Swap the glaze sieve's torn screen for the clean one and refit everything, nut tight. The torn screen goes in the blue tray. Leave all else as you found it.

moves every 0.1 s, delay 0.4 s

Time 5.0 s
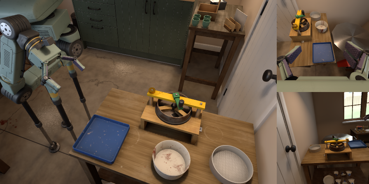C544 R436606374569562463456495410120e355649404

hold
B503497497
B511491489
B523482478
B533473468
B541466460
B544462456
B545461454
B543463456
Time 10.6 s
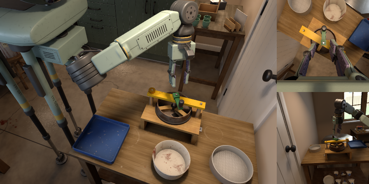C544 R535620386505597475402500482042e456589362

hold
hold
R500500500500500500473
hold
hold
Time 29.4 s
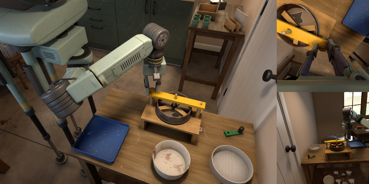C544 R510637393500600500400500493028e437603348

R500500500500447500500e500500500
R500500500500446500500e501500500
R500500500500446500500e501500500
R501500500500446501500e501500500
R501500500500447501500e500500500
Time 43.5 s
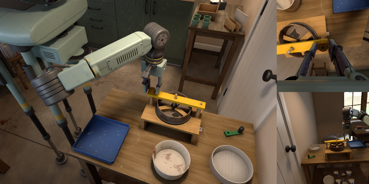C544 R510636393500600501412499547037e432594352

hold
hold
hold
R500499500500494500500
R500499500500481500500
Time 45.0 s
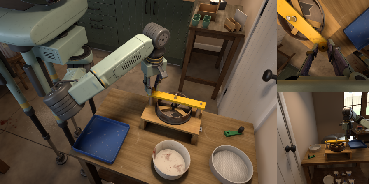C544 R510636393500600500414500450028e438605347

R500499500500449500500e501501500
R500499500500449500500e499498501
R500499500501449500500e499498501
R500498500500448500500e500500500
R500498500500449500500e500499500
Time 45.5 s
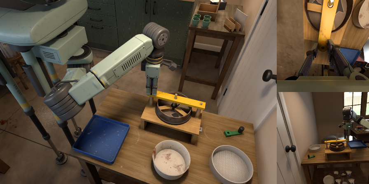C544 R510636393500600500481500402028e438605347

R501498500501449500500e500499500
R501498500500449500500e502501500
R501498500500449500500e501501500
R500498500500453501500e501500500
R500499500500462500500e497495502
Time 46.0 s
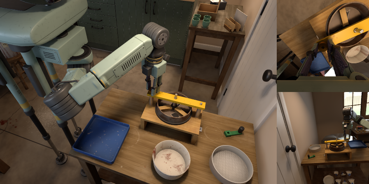C544 R510636393500600499568500427028e438605347

R500500500500474500500e497496501
R500500500500488500500
hold
hold
R500500500
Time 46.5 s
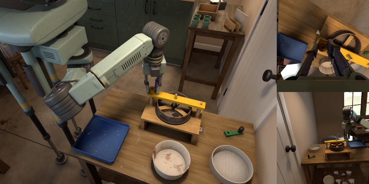C544 R510636393500600500600500508028e438605348

R500500500500497500500
R500499500500493500500
R500497500500490500500
R500495500500489500500e501498501
R500493500500488500500e496490504
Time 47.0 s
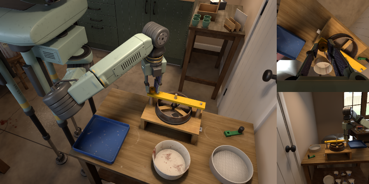C544 R510636393500600499597500525028e438604348

R500491500500488500500e496488505
R498490504e498490504
R495490511500501500500
R493489516500509500500
R492490517500515500500e499487507
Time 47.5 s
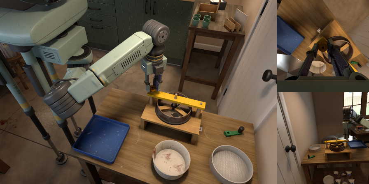C544 R510634393500600500591500542028e438604348

R492491517500518500500e499489506
R492492517501519500500
R493493517501519500500
R492495516500519501500e498488507
R492498517500519501500e503496503
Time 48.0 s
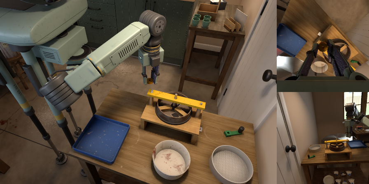C544 R507628400500600499594500533028e437597351

R492501518500519500500e506501500
R493505517500519500500e507504498
R493510515500519500500e508506497
R494513513500519500500e502502499
R495516510500519500500e503505498
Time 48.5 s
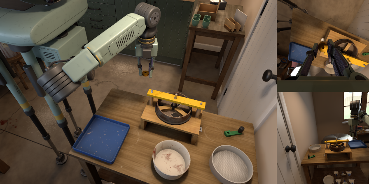C544 R503626409500600499600500498028e436592354

R497517507501519500500e503508496
R498519505501519500500e501506496
R498519504500519500500e504509495
R498519503500519500500e503509496
R500519501500519500500e502509496
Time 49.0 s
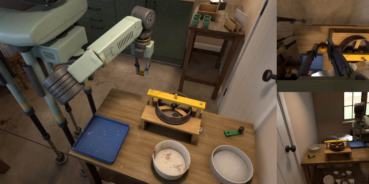C544 R499632416500600499593500463028e439593354

R500519500500519500500e504512495
R500519501500519500500e501508496
R500520500500519500500e498503498
R500519500500519500500e502510495
R500519500500519499500e502511495
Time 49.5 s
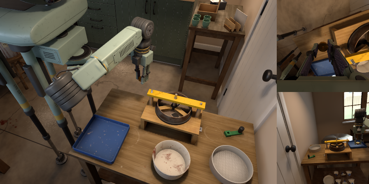C544 R499643418499600500574500433028e441598351

R500520500500518500500e500505498
R500520500500519500500e502509496
R500519500500519500500e505513496
R500519500499519500500e502507497
R500519500499519500500
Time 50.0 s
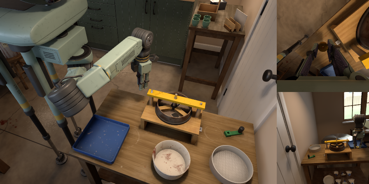C544 R499653418499600500546500411028e442603349

R499519500500519500500e497500499
R500519499500519499500e502513495
R500520500500519500500e505515495
R500520500500516500500e503508498
R500521500500513500500
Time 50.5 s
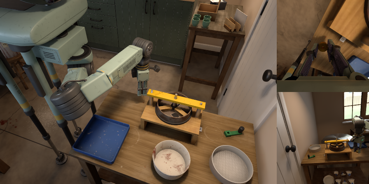C544 R499663418499600499516500401028e443606348

R500521500500508499500
R500518500500503500500
R500511500500501500500
hold
hold
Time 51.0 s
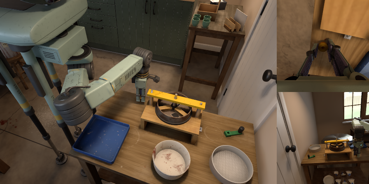C544 R499674418499600500485500401028e444610347

R500501500500500500519
hold
hold
hold
hold
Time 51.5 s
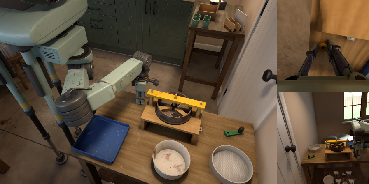C544 R499679418499600500481500402028e444612346

hold
R500498500
R500487500
R500474500
R500460500500501499500
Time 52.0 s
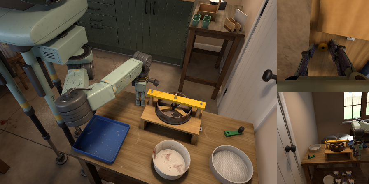C544 R499679418499600500481500402047e444612346

R500451500499502498505
R500446500499502497500
R501445500499503497500
R504446497499504497500
R507448494499504497500
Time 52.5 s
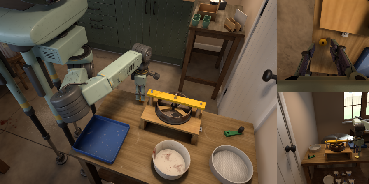C544 R499666418500600500481500402047e442607347

R514452487499503497500e500488507
R522456479499503497500
R530467472499503497500
R536478467499503497500
R539489462499504497500
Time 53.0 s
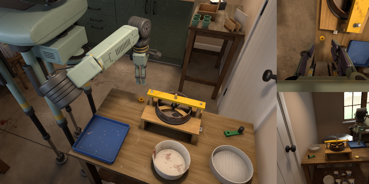C544 R501638416507600497475499403052e437596352

R539498462499504496500
R539502462498503496500
R538503464498503496500
R531503471
R522503479499501498500
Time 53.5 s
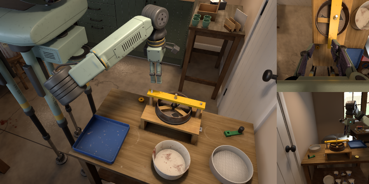C544 R518625400511599496469500405052e440594353

R511502489
R504501496
hold
hold
R500509500
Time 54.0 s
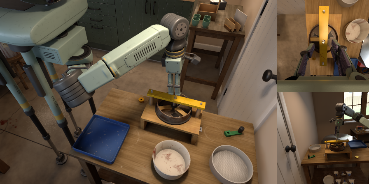C544 R533626385515599494466500406052e446596353

R500518500500501499500
R500525499
R500526500
R500523500
R500516500
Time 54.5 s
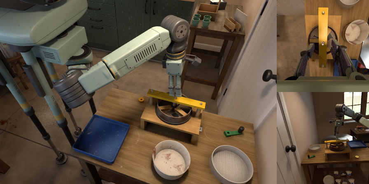C544 R534628385516599494466500406052e447597353

R500508500
hold
hold
R500500500500500500473
hold
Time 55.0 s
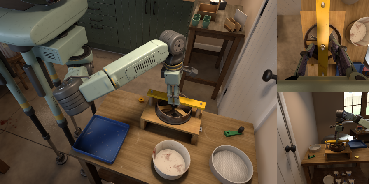C544 R534639384517598494465500406052e445602350

hold
hold
hold
hold
hold
hold
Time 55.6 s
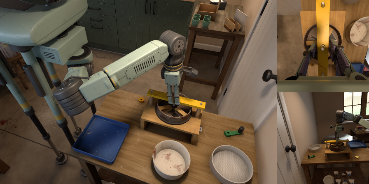C544 R534639384517598494465500406037e445602350

hold
hold
R500491500
R500481500
R500472500
R499468500500501500500
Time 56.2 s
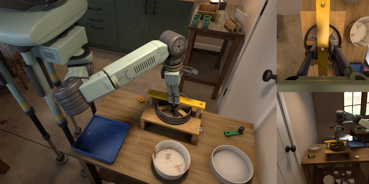C544 R534639384517598494465500406034e445602350

R497464498501505501500
R494463493501510501500
R486472485501514501500
R478487478500517501500e480494499
R475501475500519501500
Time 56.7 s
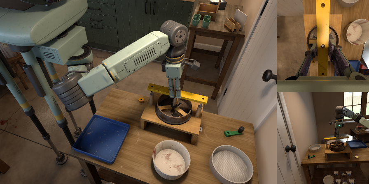C544 R534629384516598494464500407034e446598352

R474511474501519501500
R475515475501518501500
R474516474500519501500e476513491
R475516475500519501500e481519489
R475517474500519501500e478516491
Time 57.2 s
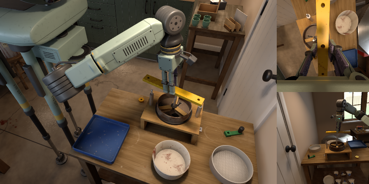C544 R525618376513599491441501419034e438592354

R475516474500519501500
R474516475500519501500
R475516475500518501500
R475516475499518501500
R476518477499518500500
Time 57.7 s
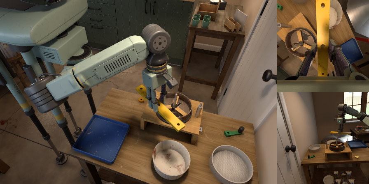C544 R512627362508599488417501444034e425599349

R477521478498519500500
R481526480498519500500
R485530484499518500500
R488536489499516500500
R493540493499513500500
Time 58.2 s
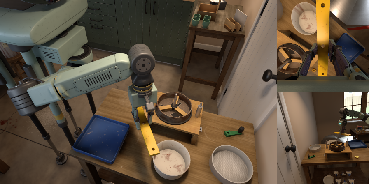C544 R498636349503599486403500476034e410602349

R497547497499508500500
R499551499e497526492
R500548500e497525493
R501540501e498519495
R500527501
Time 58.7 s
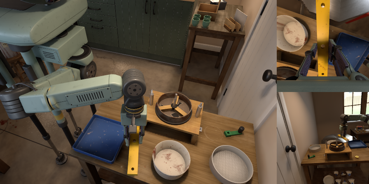C544 R491654341498599483400500507034e402607349

R500517501
R500507500
hold
R500501500500500500500
hold
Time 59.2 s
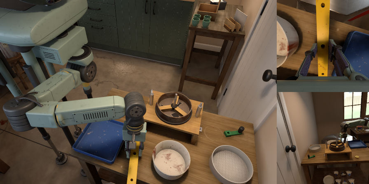C544 R491677341498599483400499509034e402618346

R500500500
hold
hold
hold
R500500500500500500518
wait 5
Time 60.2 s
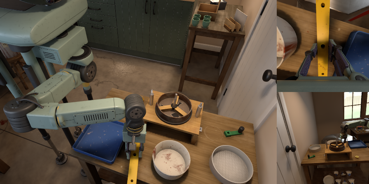C544 R491678341498598483400500509034e402618346

R500499500
R500490500
R500478500
R501468502500495499500
R504463504500490498480
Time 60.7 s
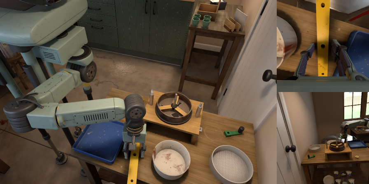C544 R491678341498598483400500509052e401618346

R508463508500486498500
R513465512500483498500
R517469516499482498500
R520472519499482497500
R522475521499483497500
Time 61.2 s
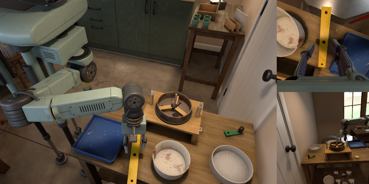C544 R492664342502598482400502500050e401613348

R523477522498483497500
R524478523498482497500
R524479523498483497500
R524479523497483497500
R523479522496483498500
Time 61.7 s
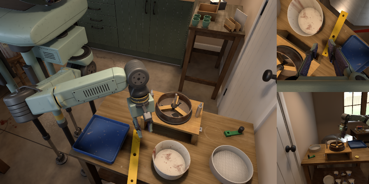C544 R502648352512598483406506468032e406608348

R523478522496483497500
R524478523496483497500e524496500
R523479523496483497500e524495501
R524479523496483497500e524493503
R524478523495483497500
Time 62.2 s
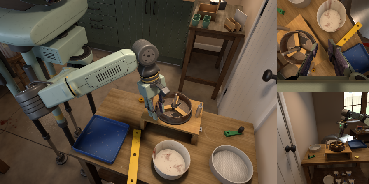C544 R514636364522596483421507439032e417604348

R524478523494483497500
R523486522495485497500
R520497520496487497500
R514509514496490498500
R507517507498494499500
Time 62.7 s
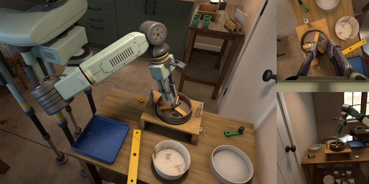C544 R527625377532593483445504417032e430600349

R503514502499498499500
hold
hold
R499500500
R500501500
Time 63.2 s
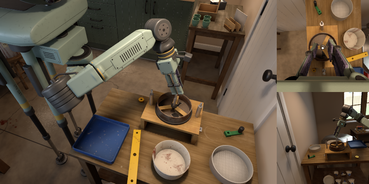C544 R535626384538591484461500408032e438600350

R500508500
R500517500500499500500
R499526500
R499531500501499499500
R500527500
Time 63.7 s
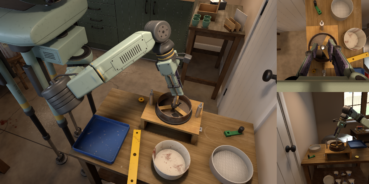C544 R535628384539591483461500408032e438600350

R500520500
R500510500
R500504500
hold
R500500500500500500474
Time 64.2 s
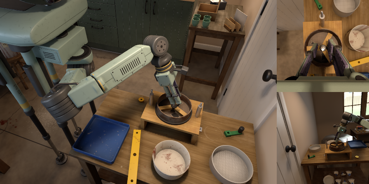C544 R535640384540590484462501408032e436606347

hold
hold
hold
hold
hold
hold
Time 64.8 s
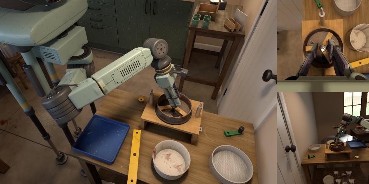C544 R535643384540590484462501408031e436608346

hold
hold
hold
R500486500
R500471500
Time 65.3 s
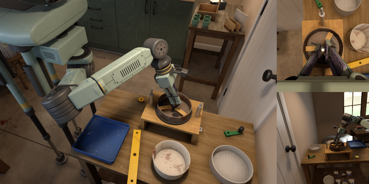C544 R535643384540590484462501408012e436607346

R500457500
R502449497
R509449490500502500500e512481511
R517456481500503500500
R528472470499503500500e525498506
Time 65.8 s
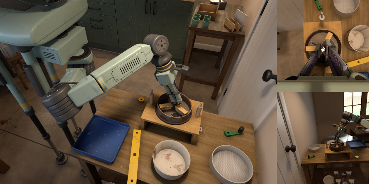C544 R535637384540590485462501408011e436605347

R534488462499503500500e530510502
R537503458500503500500e527513501
R537509458500503499500
R537511457499503499500
R537511458499503499500
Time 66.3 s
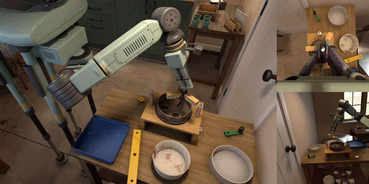C544 R542614376539591483459501409011e444597352

R537512458499503499500
R537514458499503499500
R536519459499503499500
R534525462499503499500
R529533467499503499500
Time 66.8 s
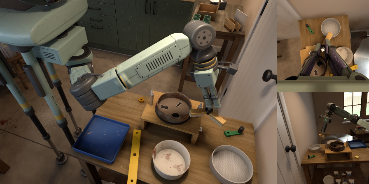C544 R561617354537591482455501411011e458602355

R524541473498503499500
R518549479499503500500
R512549487499503500500
R506541493
R503530497
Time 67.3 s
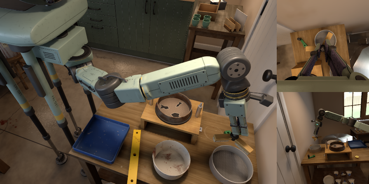C544 R579628334536591481450502413011e475608361

R501515499
hold
hold
hold
R499510500500500499500
